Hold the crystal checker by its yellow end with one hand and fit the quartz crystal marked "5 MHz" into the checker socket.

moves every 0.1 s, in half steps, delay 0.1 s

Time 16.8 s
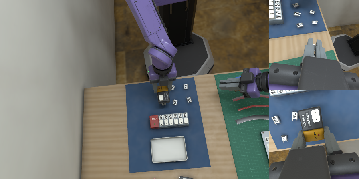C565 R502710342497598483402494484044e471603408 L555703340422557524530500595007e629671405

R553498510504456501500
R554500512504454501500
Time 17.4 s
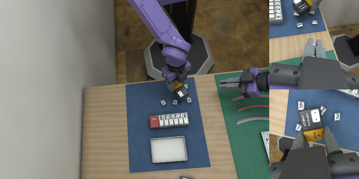C565 R515710345503599487415496447044e470606405 L555703340422557524530500595007e629671405

R553500510504456501500e501520480
R554500512504454501500e503522480
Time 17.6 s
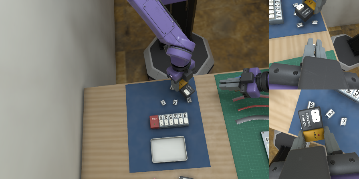C565 R521710346505599489425496433044e470608402 L555703340422557524530500595007e629671405

R554504512504454499500
R552508513504454499500
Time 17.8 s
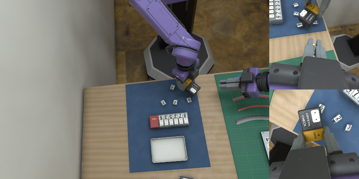C565 R526710347506599491436497423044e470610400 L555703340422557524530500595007e629671405

R547516513502454499500
R542522510503456501500 L498500501
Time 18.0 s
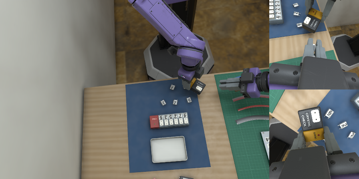C565 R530711348507600493448498415044e471613398 L555703340422557524530500595007e629671405

R532534507503460501500 L489506504
R521540505504464501500 L477512506
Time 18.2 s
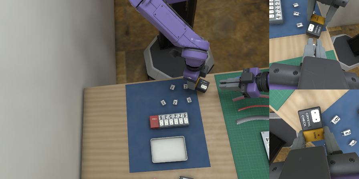C565 R534714349507600495459499409044e473615395 L555703340422557524530500595007e629671405

R510540503502476499500 L464518511
R503532503501486497500 L458520513
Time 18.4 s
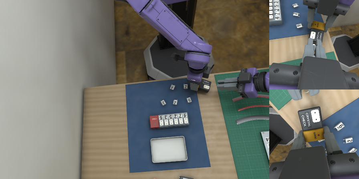C565 R535717349508600497466500406044e473617394 L553705341422557524530500595007e629671405

L458518513
L462516514
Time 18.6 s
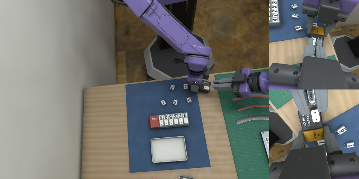C565 R535720349508600497470500405044e473619393 L549707342422557525530500595007e628672405

R498500501 L472512510
L479510508
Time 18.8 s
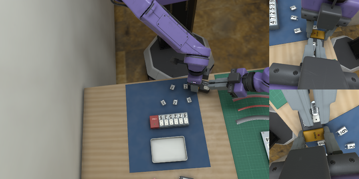C565 R535720350509600497470500405044e473620392 L545708344422557524530500595007e627673404

hold
R500500500 L494502502
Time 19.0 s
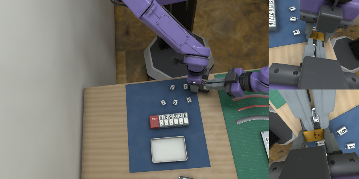C565 R535720350509600497470500405044e473620392 L544709344422557524530500595007e627673404

hold
hold
L500500500
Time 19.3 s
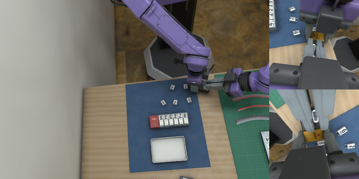C565 R535720349509600497470500405044e473620392 L543709344422557524530500595007e626673404

hold
L498502501
L496502501502500499500
L496504501
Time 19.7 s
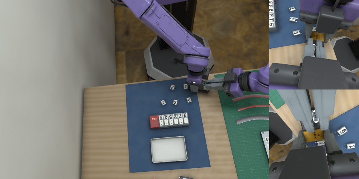C565 R535720349509600497470500405044e473620392 L543709344422557524530500595007e626673404

L496504501
L498504501
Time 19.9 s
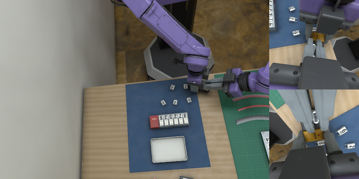C565 R535720349509600497470500405044e473620392 L543709344422557525530499595007e626674404

L498504501
L498506501
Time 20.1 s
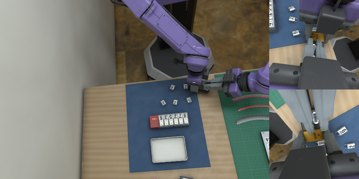C565 R535720349509600497470500405044e473620392 L543710344422557525530499595007e626674404

L498506501
L498506501
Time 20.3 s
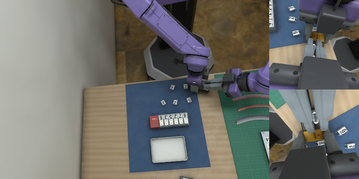C565 R535720349509600497470500405044e473620392 L543710344422557525530499595007e626674404

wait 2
L498508501
L498512501
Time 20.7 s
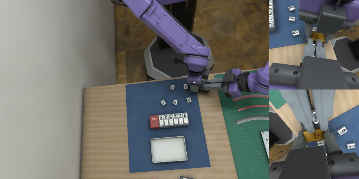C565 R535720349509600497470500405044e473620392 L543710344422557525530499595007e626674404

L496514501
L496516501
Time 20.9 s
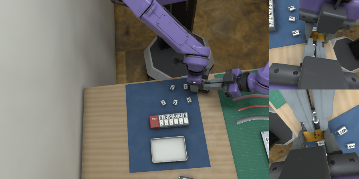C565 R535720350509600497470500405044e473620392 L543710344422557525530499596007e626674404

L496516501
L496514501
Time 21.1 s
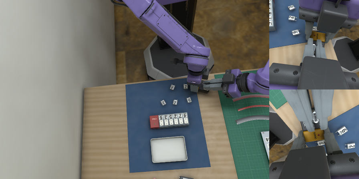C565 R535720350509600497470500405044e473620392 L542711344422557525530499596007e626675404

hold
hold
L498508501
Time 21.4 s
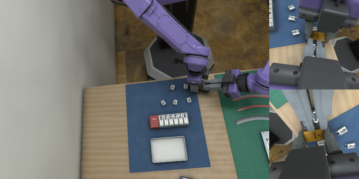C565 R535720350509600497470500405044e473620392 L542711344422557525530499596007e626675404

L500504500
R500498500501498502500 L500502500
L500500500
hold
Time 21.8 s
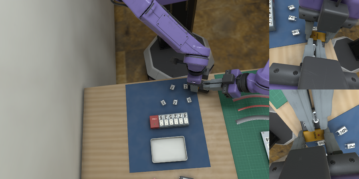C565 R535720350509600497470500405044e473620393 L542711344422557525530499596007e626674404

L500498500
hold
hold
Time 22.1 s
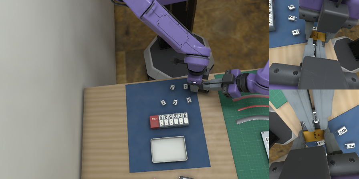C565 R535720349508600497470500405044e473620393 L542711344422557525530499596007e626674404

hold
L500500500
L500502500
hold
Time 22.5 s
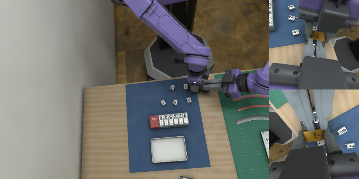C565 R535720349508600497470500405044e473620393 L543711344422557525530499596007e626674404

L500502500500500500522
hold
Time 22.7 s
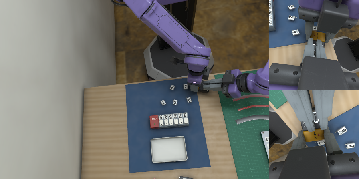C565 R535720349508600497470500405044e473620393 L543711344422557525530499596010e626674404

hold
R500500500
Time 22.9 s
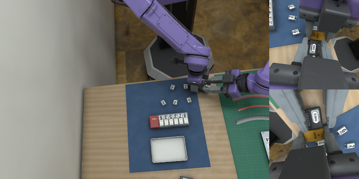C565 R535720350508600497470500404044e473620393 L543712344422557525530499596029e626674404

L502498499
L512490498
L525480493e507496502
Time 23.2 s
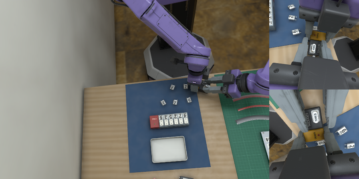C565 R535720349508600497470500404044e473620392 L543711344422557525530499595029e626674404

L538466488e512488504
R500500500499500498500 L548456485e511484502
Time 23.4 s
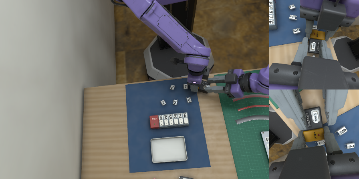C565 R535720349508600497470500404044e473620392 L546709343422557525530499596029e627673405

R500504500497502492500 L550446484
R500508500494502485500 L546442485
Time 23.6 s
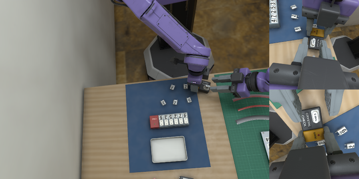C565 R535720349509600497470500404044e473620392 L550705342422557525529499596029e627672405

R498508501493502481500 L536442489500500500500
R498508501494502483500 L531450491
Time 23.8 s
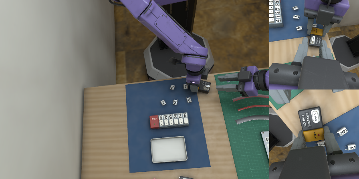C565 R535721349514599495470500405044e471619393 L554700341422557525529499596029e629670405

L525460493
L519468495
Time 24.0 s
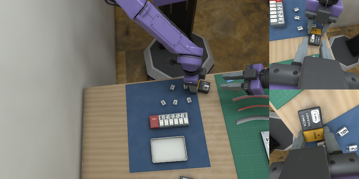C565 R535722349519598493469499405044e468620393 L556696340422557524529499596029e629668405

R500500500 L512482498
hold
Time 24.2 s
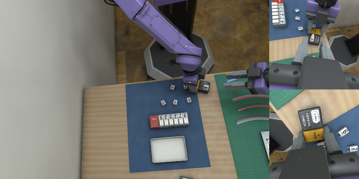C565 R535722350519598493469499405044e468620393 L558693340422557524529499596029e630666405

L500498500
hold
hold
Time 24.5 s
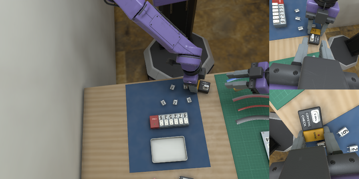C565 R535722349520598493469499405044e468620393 L558693339422557525529499596029e630665405

R500500500500500500520
hold
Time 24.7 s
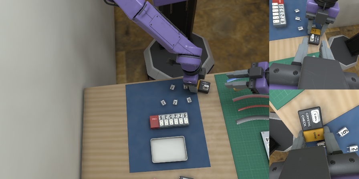C565 R535722349520598493469499405045e468620393 L558692339422557525529499596029e630665405

hold
hold
